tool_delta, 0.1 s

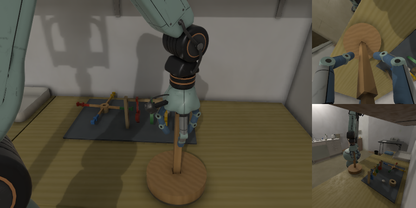R 62 367 483, 0 100 4, -6 -4 100, 53, tips 0 -35 147, 29 17 147, -30 17 147. Base. Camera 550, 0 50 87, 100 0 0

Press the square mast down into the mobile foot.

R500497496501500500509t500496500i504502500m496502500 B500500500
